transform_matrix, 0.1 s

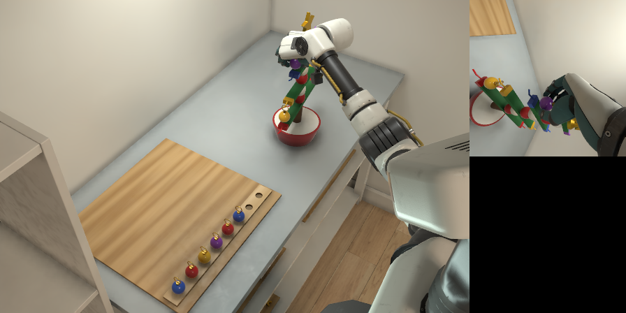R 522 -737 316, 14 -59 -80, 97 23 0, 28, tips 15 25 124, 21 67 126, 4 68 125, -12 62 122, -28 64 110. Base. Camera 62 316 1074, 38 -60 -70, -85 -53 0
matrix: -0.183 0.973 0.141 0.522 0.777 0.231 -0.586 -0.737 -0.603 0.003 -0.798 0.316; gripper: 0.028; thumb: 0.015 0.025 0.124; index: 0.021 0.067 0.126; middle: 0.004 0.068 0.125; ring: -0.012 0.062 0.122; little: -0.028 0.064 0.110
base: 0.000 0.000 0.000

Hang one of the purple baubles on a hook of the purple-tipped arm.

matrix: -0.183 0.973 0.141 0.522 0.776 0.231 -0.587 -0.737 -0.603 0.002 -0.798 0.317; gripper: 0.013; thumb: 0.015 0.031 0.122; index: 0.021 0.064 0.125; middle: 0.004 0.065 0.124
